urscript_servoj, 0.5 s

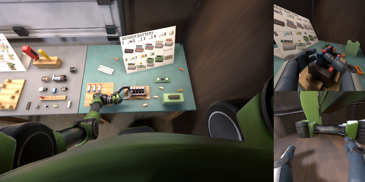R joints 0 -60 99 2 109 0, 0 -227 1275, -13 -2 99, -99 3 -13, 126, tips 0 -75 146, 12 74 147, -12 74 147. L joints 3 7 43 81 -99 -43, 446 6 937, 50 -87 1, -87 -50 -3, 19, tips 0 20 145, 12 -16 146, -12 -16 146. Torso joints 814. Base. Head -7 68. Camera 87 -7 1794, 37 -4 -93, -12 -99 0
servoj([0.0002, -1.0462, 1.7203, 0.0324, 1.9007, 0.0035]) # right
rq_move(0) # right
set_thumb([0.000, -0.075, 0.146]) # right
set_index([0.012, 0.074, 0.147]) # right
set_middle([-0.012, 0.074, 0.147]) # right
servoj([0.0451, 0.1150, 0.7497, 1.4145, -1.7319, -0.7530]) # left
rq_move(217) # left
set_thumb([0.000, 0.020, 0.145]) # left
set_index([0.012, -0.016, 0.146]) # left
set_middle([-0.012, -0.016, 0.146]) # left
set_torso([0.814])
set_base([0.000, 0.000, 0.0000])
set_head([-0.1200, 1.1909])

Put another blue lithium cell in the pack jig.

servoj([0.0946, 0.0595, 0.8560, 1.3925, -1.7782, -0.7076]) # left
rq_move(206) # left
set_thumb([0.000, 0.021, 0.145]) # left
set_index([0.012, -0.020, 0.146]) # left
set_middle([-0.012, -0.021, 0.146]) # left
set_head([-0.1214, 1.1895])
